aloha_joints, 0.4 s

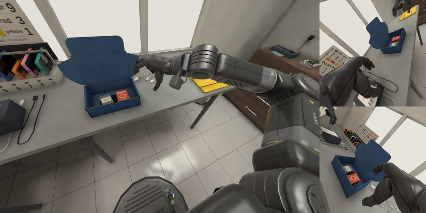R joints 104 67 -78 129 63 -46 39, 513 -142 174, 35 24 -91, 74 53 42, 87, tips 15 -4 124, 23 98 125, 7 97 125, -10 40 66, -21 39 59. L joints 93 85 -65 103 117 -58 -30, 502 366 164, 19 -19 -96, -70 67 -26, 65, tips 15 -7 124, 24 -87 125, 7 -87 125, -10 -41 67, -21 -39 60. Torso joints 142. Base. Head -24 40. Camera 180 -27 449, 54 -32 -78, -40 -91 10
[1.630, 1.488, -1.134, 1.800, 2.035, -1.018, -0.518, 0.68, 0.015, -0.007, 0.124, 0.024, -0.087, 0.125, 0.007, -0.087, 0.125, -0.010, -0.041, 0.067, -0.021, -0.039, 0.060, 1.812, 1.166, -1.370, 2.243, 1.105, -0.795, 0.682, 0.90, 0.015, -0.004, 0.124, 0.023, 0.098, 0.125, 0.007, 0.097, 0.125, -0.010, 0.040, 0.066, -0.021, 0.039, 0.059, 0.142, 0.000, 0.000, 0.000, -0.420, 0.699]

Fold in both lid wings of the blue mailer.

[1.628, 1.492, -1.135, 1.796, 2.042, -1.018, -0.528, 0.68, 0.015, -0.006, 0.124, 0.023, -0.087, 0.125, 0.006, -0.087, 0.125, -0.010, -0.041, 0.066, -0.020, -0.039, 0.059, 1.815, 1.159, -1.368, 2.246, 1.101, -0.802, 0.689, 0.91, 0.015, -0.005, 0.124, 0.023, 0.098, 0.125, 0.007, 0.097, 0.125, -0.010, 0.040, 0.066, -0.021, 0.039, 0.059, 0.142, 0.000, -0.001, -0.001, -0.420, 0.699]
